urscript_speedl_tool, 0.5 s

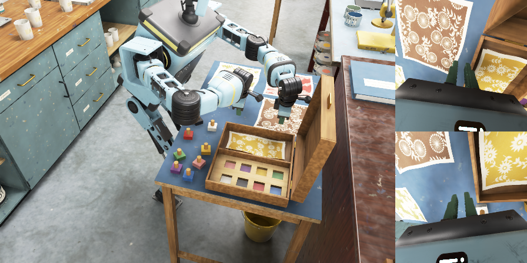R 187 891 1115, 7 97 24, -27 25 -93, 16. L 366 893 1058, 6 97 23, -27 23 -93, 16. Base. Camera 996, 0 67 74, 100 0 0

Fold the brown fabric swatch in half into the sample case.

speedl(in_tool([0.000, 0.000, 0.000, 0.00, 0.00, 0.00]), a=5) # right
rq_move(217) # right
speedl(in_tool([0.000, 0.000, 0.000, 0.00, 0.00, 0.00]), a=5) # left
rq_move(217) # left
set_base([-0.011, 0.036, -0.002])
